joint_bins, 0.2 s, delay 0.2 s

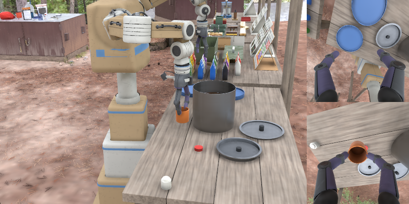R joints 111 71 -115 125 -81 2 74, 289 -411 196, 1 0 -100, 37 93 0, 45, tips 0 -32 146, 0 30 146. L joints 120 34 -121 106 -70 19 -92, 390 278 253, 0 0 -100, 35 -94 0, 99, tips 0 58 146, 0 -57 147. Torso joints 586. Base. Camera 302 -1697 722, -9 93 -36, 100 9 -3

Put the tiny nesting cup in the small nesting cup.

139 95 125 123 140 144 154 60 128 128 128 128 128 128 127 128 128 128 128 127 128 200 128 128 128 128 128 128 129 128 128 128
